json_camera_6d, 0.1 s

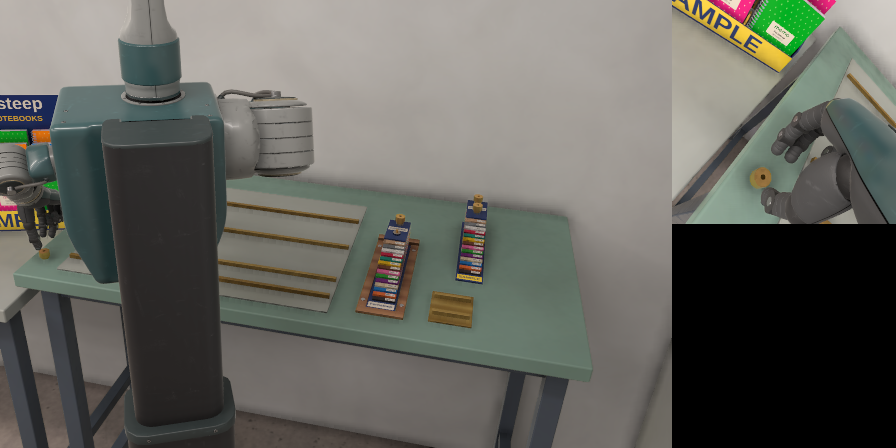R -588 26 1413, -4 88 48, 4 -48 88, 32, tips 15 24 125, 24 70 126, 6 70 125, -10 40 66, -22 39 60. Base. Camera 768, 4 -88 -48
{"arm": {"position": [-0.588, 0.026, 1.413], "rotation": [-0.999, -0.050, 0.016, 0.038, -0.479, 0.877], "gripper": 0.032, "thumb": [0.015, 0.024, 0.125], "index": [0.024, 0.070, 0.126], "middle": [0.006, 0.070, 0.125], "ring": [-0.010, 0.040, 0.066], "little": [-0.022, 0.039, 0.060]}, "base": [0.000, 0.000, 0.000]}

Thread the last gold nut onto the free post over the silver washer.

{"arm": {"position": [-0.589, 0.029, 1.414], "rotation": [-0.999, -0.050, 0.017, 0.038, -0.479, 0.877], "gripper": 0.032, "thumb": [0.015, 0.024, 0.124], "index": [0.024, 0.070, 0.126], "middle": [0.006, 0.070, 0.125], "ring": [-0.010, 0.040, 0.066], "little": [-0.021, 0.039, 0.060]}, "base": [0.000, 0.000, 0.000]}
